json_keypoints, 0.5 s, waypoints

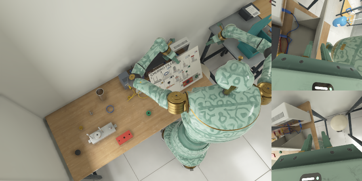R 569 -126 196, 20 41 -89, 42 -85 -30, 32. L 420 155 244, -23 -56 -79, -77 -40 50, 28. Base. Camera -342 442 1624, 38 1 -92, -9 -99 -5
{"right": {"points": [545.3, -175.9, 302.6, 558.1, -103.8, 203.9, 580.1, -148.7, 188.0]}, "left": {"points": [447.0, 222.2, 339.6, 401.3, 145.1, 256.3, 438.0, 164.0, 232.4]}, "base": [0.0, 0.0, 0.000]}

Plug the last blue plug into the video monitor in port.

{"right": {"points": [545.5, -176.0, 302.6, 558.2, -103.9, 203.9, 580.3, -148.8, 188.0]}, "left": {"points": [469.0, 233.4, 382.6, 423.3, 156.3, 299.3, 460.0, 175.2, 275.3]}}
